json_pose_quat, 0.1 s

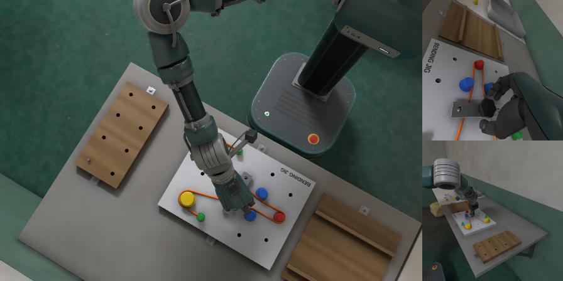R 533 -72 74, 1 0 -100, 44 90 1, 45, tips 15 16 125, 24 77 126, 6 77 125, -10 40 66, -21 39 60. Base. Camera 622 -97 1184, -16 -9 -98, -50 87 0
{"arm": {"position": [0.533, -0.072, 0.074], "rotation": [0.005, 0.226, 0.974, 0.002], "gripper": 0.045, "thumb": [0.015, 0.016, 0.125], "index": [0.024, 0.077, 0.126], "middle": [0.006, 0.077, 0.125], "ring": [-0.010, 0.040, 0.066], "little": [-0.021, 0.039, 0.060]}, "base": [0.000, 0.000, 0.000]}

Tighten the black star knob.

{"arm": {"position": [0.532, -0.073, 0.074], "rotation": [0.005, 0.173, 0.985, -0.002], "little": [-0.021, 0.040, 0.059]}}
